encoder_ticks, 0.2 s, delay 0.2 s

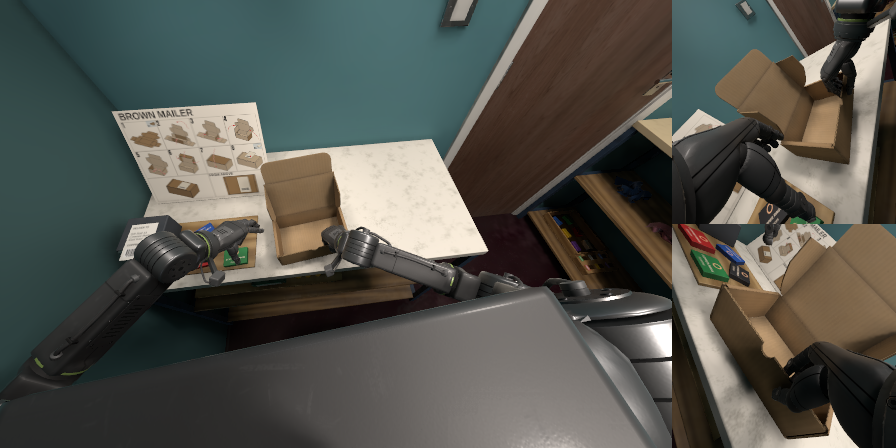R joints 13 31 -55 118 3 -66 42, 394 -51 50, 4 2 -100, 92 38 4, 0, tips 13 35 104, 20 46 106, 3 42 105, -10 38 101, -23 41 92. L joints 3 53 -28 131 41 -55 10, 401 163 141, 10 -8 -99, -76 63 -12, 81, tips 13 8 104, 18 -90 104, 3 -87 106, -11 -87 103, -24 -81 89. Torso joints 815. Base. Camera 117 -12 669, 50 -10 -86, -19 -98 0
2193,2406,1420,3386,2086,1292,2521,0,13,35,104,20,46,106,3,42,105,-10,38,101,-23,41,92,2081,2654,1733,3535,2510,1427,2161,81,13,8,104,18,-90,104,3,-87,106,-11,-87,103,-24,-81,89,815,0,0,2048

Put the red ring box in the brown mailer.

2193,2406,1420,3386,2087,1292,2520,0,8,57,92,15,27,97,4,39,103,-9,36,100,-23,42,92,2082,2655,1734,3536,2510,1426,2162,81,13,10,104,18,-89,104,3,-89,106,-11,-90,102,-24,-88,85,815,0,0,2048
